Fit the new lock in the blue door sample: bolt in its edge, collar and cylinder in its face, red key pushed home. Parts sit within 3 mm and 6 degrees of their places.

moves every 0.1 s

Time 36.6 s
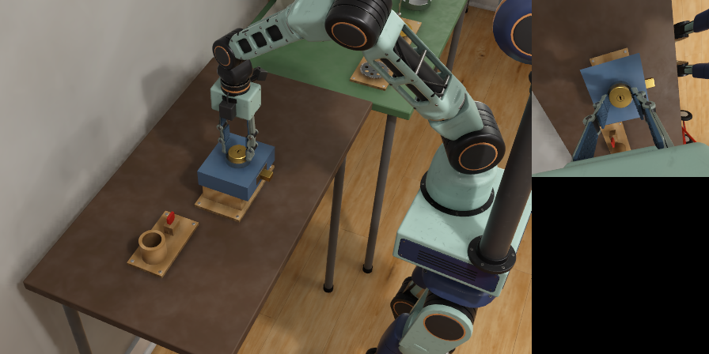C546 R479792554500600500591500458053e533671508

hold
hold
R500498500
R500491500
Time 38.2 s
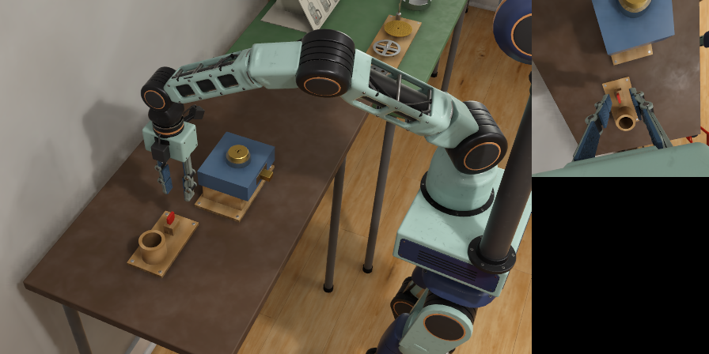C546 R445796522501600501591499458042e520687496

R481521482
R490518491
R496512497499500501497
R499506500
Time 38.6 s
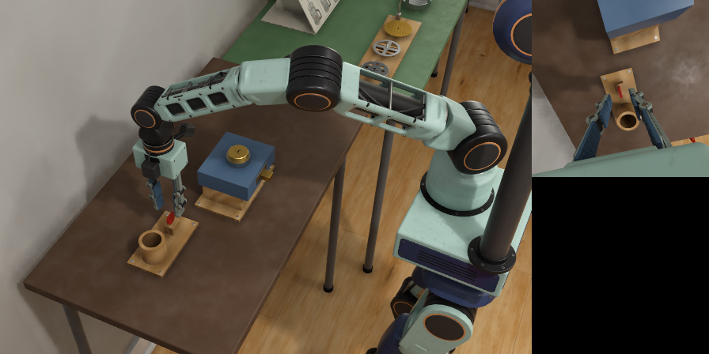C546 R441802519501600500591499458039e516694495

R500501501500500501500
hold
R500499500
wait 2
R500505500500500500495
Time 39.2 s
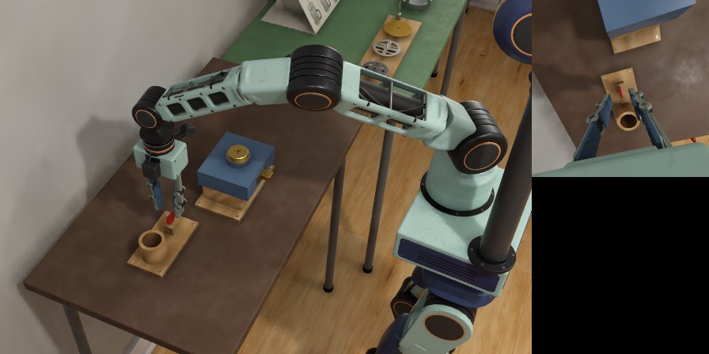C546 R441802519500600500591500458039e516694495

R500510500500500500484
R500516500
R500518501500500500490
R500516501
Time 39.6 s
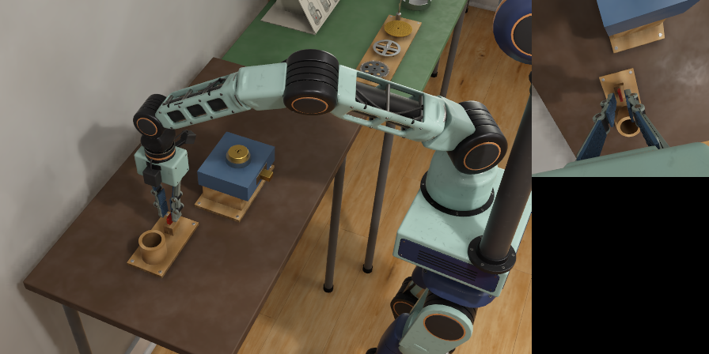C546 R441808519500600500591500458018e514697495

R500512500
R500506500
hold
R500500500
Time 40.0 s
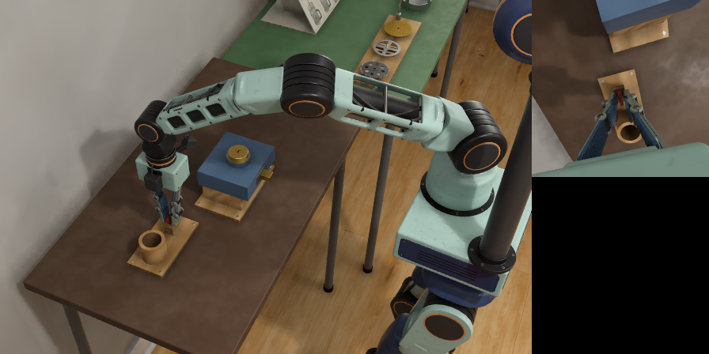C546 R441812519500600500591500458017e513698495

R500500500500500500483
hold
hold
hold
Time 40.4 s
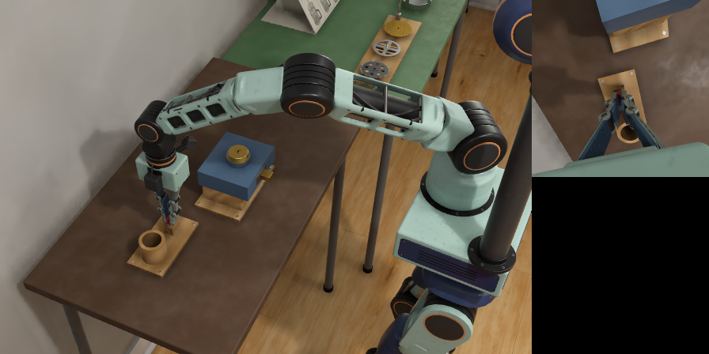C546 R441812519500600500591500458005e513698495

hold
hold
hold
hold
R500494500
